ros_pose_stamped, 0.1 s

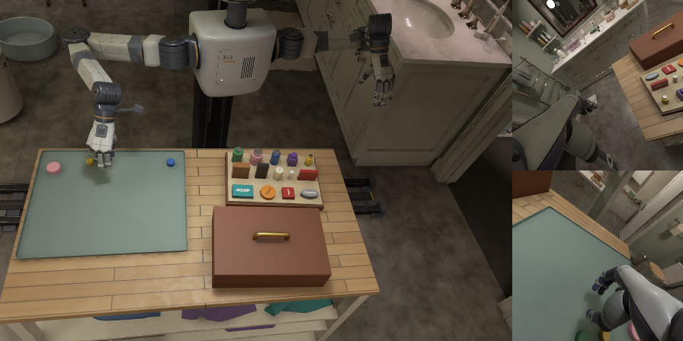R 335 -495 79, -1 0 -100, 92 -40 0, 34, tips 15 22 124, 24 72 125, 7 71 126, -10 40 66, -21 39 59. L 400 391 299, 0 0 -100, -100 0 0, 96, tips 15 12 123, 21 -106 124, 4 -106 125, -13 -107 122, -28 -104 102. Base. Camera 1244 -475 1153, -55 32 -77, 33 93 15
right_pose: {position: {x: 0.3347, y: -0.4954, z: 0.0795}, orientation: {x: -0.836, y: -0.549, z: 0.002, w: 0.001}}
right_gripper: {position: 0.0344}
right_thumb: {thumb_x: 0.0152, thumb_y: 0.0221, thumb_z: 0.1243}
right_index: {index_x: 0.0239, index_y: 0.0717, index_z: 0.1254}
right_middle: {middle_x: 0.0066, middle_y: 0.0713, middle_z: 0.1256}
right_ring: {ring_x: -0.0101, ring_y: 0.0404, ring_z: 0.0659}
right_little: {little_x: -0.0211, little_y: 0.0386, little_z: 0.0593}
left_pose: {position: {x: 0.4000, y: 0.3911, z: 0.2992}, orientation: {x: 0.707, y: -0.707, z: 0.000, w: 0.001}}
left_gripper: {position: 0.0960}
left_thumb: {thumb_x: 0.0151, thumb_y: 0.0120, thumb_z: 0.1231}
left_index: {index_x: 0.0211, index_y: -0.1057, index_z: 0.1242}
left_middle: {middle_x: 0.0040, middle_y: -0.1062, middle_z: 0.1253}
left_ring: {ring_x: -0.0125, ring_y: -0.1069, ring_z: 0.1215}
left_little: {little_x: -0.0281, little_y: -0.1044, little_z: 0.1022}
base: {forward: 0.0000, left: 0.0000, turn_left: 0.000}

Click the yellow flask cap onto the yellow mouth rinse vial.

right_pose: {position: {x: 0.3016, y: -0.5328, z: 0.0637}, orientation: {x: -0.841, y: -0.541, z: 0.003, w: 0.000}}
right_gripper: {position: 0.0346}
right_thumb: {thumb_x: 0.0153, thumb_y: 0.0221, thumb_z: 0.1244}
right_index: {index_x: 0.0239, index_y: 0.0715, index_z: 0.1253}
right_middle: {middle_x: 0.0066, middle_y: 0.0714, middle_z: 0.1256}
right_ring: {ring_x: -0.0102, ring_y: 0.0405, ring_z: 0.0654}
right_little: {little_x: -0.0207, little_y: 0.0387, little_z: 0.0593}
left_pose: {position: {x: 0.4002, y: 0.3911, z: 0.2988}, orientation: {x: 0.707, y: -0.707, z: 0.000, w: 0.001}}
